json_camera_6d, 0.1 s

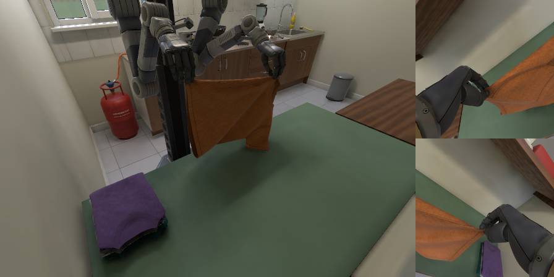R -61 -185 587, 19 92 35, 50 22 -84, 0, tips 13 55 118, 21 56 125, 2 61 125, -12 53 122, -28 56 109. L 264 -256 773, 20 91 35, -49 -22 85, 0, tips 16 -44 122, 20 -60 126, 5 -58 125, -12 -51 122, -28 -53 109. Base. Camera 1354, -2 -79 -61
{"right": {"position": [-0.061, -0.185, 0.587], "rotation": [0.847, -0.336, 0.413, 0.496, 0.216, -0.841], "gripper": 0.000, "thumb": [0.013, 0.055, 0.118], "index": [0.021, 0.056, 0.125], "middle": [0.002, 0.061, 0.125], "ring": [-0.012, 0.053, 0.122], "little": [-0.028, 0.056, 0.109]}, "left": {"position": [0.264, -0.256, 0.773], "rotation": [-0.850, 0.340, -0.402, -0.487, -0.219, 0.845], "gripper": 0.000, "thumb": [0.016, -0.044, 0.122], "index": [0.020, -0.060, 0.126], "middle": [0.005, -0.058, 0.125], "ring": [-0.012, -0.051, 0.122], "little": [-0.028, -0.053, 0.109]}, "base": [0.000, 0.000, 0.000]}

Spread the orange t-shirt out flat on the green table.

{"right": {"position": [-0.056, -0.211, 0.583], "rotation": [0.847, -0.340, 0.409, 0.487, 0.186, -0.853], "gripper": 0.000, "thumb": [0.021, 0.078, 0.103], "index": [0.020, 0.034, 0.115], "middle": [0.004, 0.049, 0.120], "ring": [-0.012, 0.053, 0.122], "little": [-0.028, 0.056, 0.109]}, "left": {"position": [0.264, -0.284, 0.773], "rotation": [-0.845, 0.342, -0.410, -0.488, -0.183, 0.853], "gripper": 0.000, "thumb": [0.022, -0.079, 0.101], "index": [0.020, -0.033, 0.114], "middle": [0.005, -0.045, 0.119], "ring": [-0.012, -0.051, 0.122], "little": [-0.028, -0.053, 0.109]}, "base": [0.000, 0.000, 0.000]}
